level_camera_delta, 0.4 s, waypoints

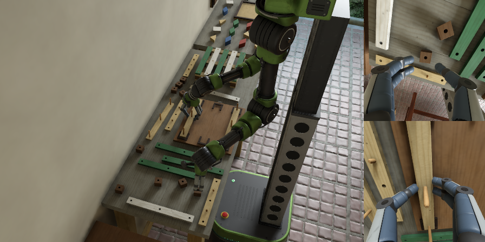R 53 1350 1417, 3 100 1, 94 -3 -33, 25, tips 0 -20 144, 12 22 146, -12 22 146. L 75 1299 946, -7 100 -6, 10 7 99, 42, tips 0 30 146, 12 -29 146, -12 -28 146. Base. Camera 2231, 0 70 71, 100 0 0

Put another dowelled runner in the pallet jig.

R500506501500500500486t500529485i500472489m500473489 L500500500500500500501t500501500i500500500m500501500 B500500500
